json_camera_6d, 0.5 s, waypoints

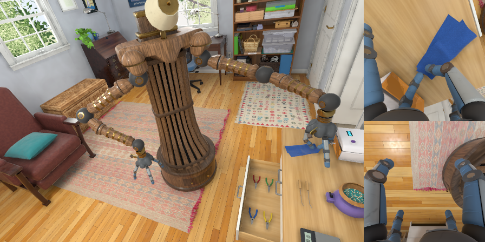R -252 388 1453, 15 80 58, 91 -35 23, 195, tips 0 -110 179, 109 0 179, 0 109 179, -109 0 179. L 729 138 1031, 19 80 57, -96 4 27, 14, tips 0 16 179, 145 0 158, 0 -17 179, -144 0 159. Camera 1632, -16 -80 -58
{"right": {"position": [-0.252, 0.388, 1.453], "rotation": [-0.388, -0.494, 0.778, 0.909, -0.346, 0.234], "gripper": 0.195, "thumb": [0.000, -0.110, 0.179], "index": [0.109, 0.000, 0.179], "middle": [0.000, 0.109, 0.179], "ring": [-0.109, 0.000, 0.179]}, "left": {"position": [0.729, 0.138, 1.031], "rotation": [-0.199, 0.602, -0.774, -0.961, 0.035, 0.275], "gripper": 0.014, "thumb": [0.000, 0.016, 0.179], "index": [0.145, 0.000, 0.158], "middle": [0.000, -0.017, 0.179], "ring": [-0.144, 0.000, 0.159]}}

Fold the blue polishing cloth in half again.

{"right": {"position": [-0.252, 0.388, 1.453], "rotation": [-0.388, -0.493, 0.779, 0.909, -0.346, 0.233], "gripper": 0.195, "thumb": [0.000, -0.110, 0.179], "index": [0.109, 0.000, 0.179], "middle": [0.000, 0.109, 0.179], "ring": [-0.109, 0.000, 0.179]}, "left": {"position": [0.737, 0.138, 1.030], "rotation": [-0.199, 0.602, -0.773, -0.961, 0.035, 0.275], "gripper": 0.012, "thumb": [0.000, 0.016, 0.178], "index": [0.146, 0.000, 0.157], "middle": [0.000, -0.016, 0.179], "ring": [-0.146, 0.000, 0.157]}}
